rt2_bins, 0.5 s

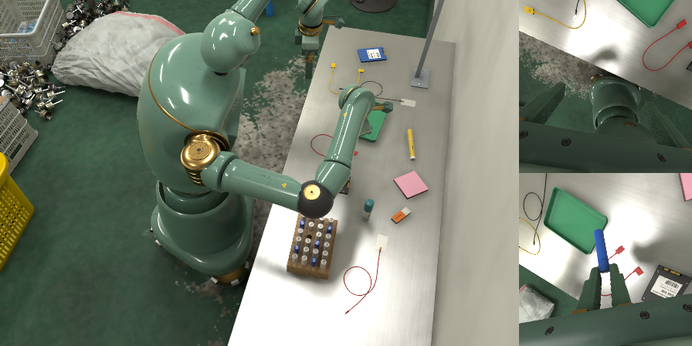R 559 -22 145, 12 35 -93, 37 -88 -29, 14. L 411 172 229, 0 0 -100, 0 -100 0, 110. Base. Camera 391 -915 1206, -9 56 -83, 100 8 -5

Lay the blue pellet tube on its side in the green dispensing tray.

0 156 199 92 115 61 197 237 128 128 128 128 128 128 0 128 128 128
